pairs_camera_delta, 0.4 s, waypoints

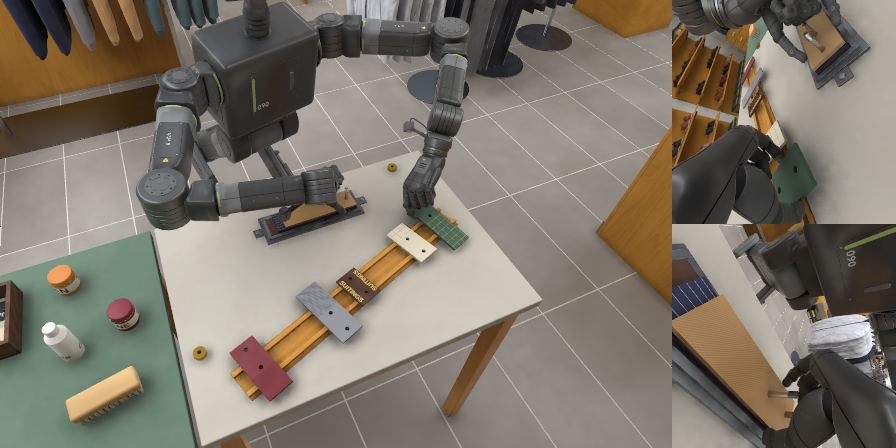R -1 -62 1150, 45 41 79, -39 -71 59, 38, tips 15 9 124, 14 80 125, 6 45 63, -10 43 56, -22 42 51. L 214 -39 1130, 23 80 56, 73 -52 44, 33, tips 15 -13 124, 15 -78 125, 7 -44 66, -9 -40 59, -21 -39 53. Base. Camera 872, 0 -65 -76

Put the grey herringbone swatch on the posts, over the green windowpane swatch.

R: position x=+0 y=-28 z=-49 rotation rx=+0.0 ry=+0.1 rz=-0.1 grip=+9 thumb thumb_x=+0 thumb_y=-5 thumb_z=+0 index index_x=+0 index_y=+9 index_z=+0 middle middle_x=+0 middle_y=-1 middle_z=+8 ring ring_x=+0 ring_y=-3 ring_z=+7 little little_x=+0 little_y=-2 little_z=+6 | L: position x=-8 y=-48 z=-53 rotation rx=+0.0 ry=-0.2 rz=-0.6 grip=-15 thumb thumb_x=+1 thumb_y=-23 thumb_z=-4 index index_x=+3 index_y=+23 index_z=-5 middle middle_x=+0 middle_y=-1 middle_z=-3 ring ring_x=-1 ring_y=-2 ring_z=-2 little little_x=+0 little_y=-1 little_z=-1 | base forward=-1 left=+0 turn_left=+0.0
